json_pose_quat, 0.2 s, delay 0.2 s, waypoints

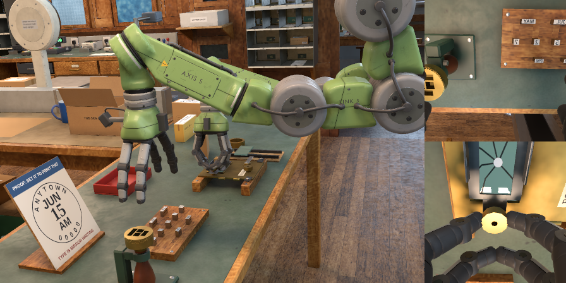R 503 -108 66, -2 22 -97, -100 -8 0, 17, tips 18 -17 146, 18 16 146, -18 6 142, -18 -5 142. L 484 284 185, 0 0 -100, 0 -100 0, 126, tips 18 74 147, 18 -74 147, -18 -74 147, -18 74 147. Base. Camera 53 1066 535, 34 -89 -30, -94 -33 -7
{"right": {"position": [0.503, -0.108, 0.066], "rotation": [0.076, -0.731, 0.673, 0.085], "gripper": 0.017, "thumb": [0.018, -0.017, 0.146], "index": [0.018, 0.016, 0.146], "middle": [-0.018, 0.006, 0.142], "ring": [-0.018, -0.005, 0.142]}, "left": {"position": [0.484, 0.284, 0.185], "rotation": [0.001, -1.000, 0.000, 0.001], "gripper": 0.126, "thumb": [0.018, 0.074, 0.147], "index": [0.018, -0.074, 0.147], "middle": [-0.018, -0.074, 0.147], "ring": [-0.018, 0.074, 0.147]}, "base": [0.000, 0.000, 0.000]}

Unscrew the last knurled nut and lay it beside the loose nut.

{"right": {"position": [0.495, -0.109, 0.066], "rotation": [0.052, -0.871, 0.478, 0.101], "gripper": 0.003, "thumb": [0.019, 0.000, 0.140], "index": [0.018, -0.007, 0.136], "middle": [-0.018, -0.005, 0.137], "ring": [-0.018, 0.005, 0.137]}, "left": {"position": [0.483, 0.285, 0.185], "rotation": [0.001, -1.000, 0.000, 0.000]}}
